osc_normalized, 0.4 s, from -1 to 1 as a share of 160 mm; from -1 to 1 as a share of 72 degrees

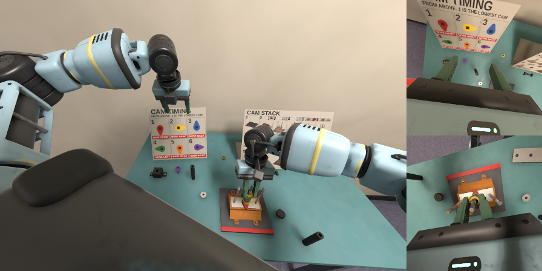R 377 1 132, -31 -15 -94, -43 91 0, 22. L 456 340 335, 31 15 -94, 42 -91 0, 70. Base. Camera 92 39 598, 68 35 -65, 46 -89 0

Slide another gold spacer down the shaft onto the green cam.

[0.000, 0.001, -0.055, 0.000, 0.000, 0.000, 0.69, 0.000, 0.000, 0.000, 0.000, 0.000, 0.000, -0.27, 0.000, 0.000, 0.000]
